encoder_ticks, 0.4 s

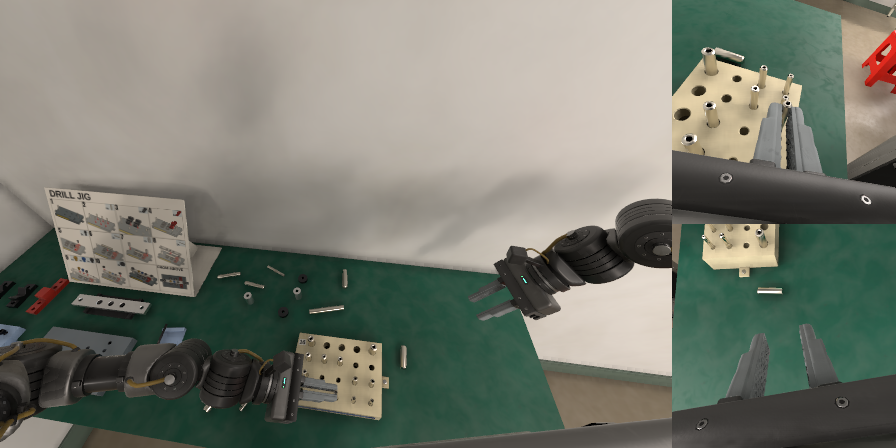R joints 91 80 -107 127 -52 15 -133, 350 -330 210, 0 57 -82, 100 0 0, 30. L joints 39 40 -96 124 -16 -11 35, 239 -3 104, -11 -89 -44, -99 12 0, 7. Torso joints 850. Base. Camera 130 -6 726, 68 -5 -73, -8 -100 0
3079,2962,829,3496,1462,2217,533,30,2491,2506,958,3462,1865,1921,2449,7,850,0,0,2048

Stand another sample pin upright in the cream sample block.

3079,2962,829,3496,1462,2217,533,30,2485,2502,957,3448,1868,1927,2441,0,850,0,0,2048
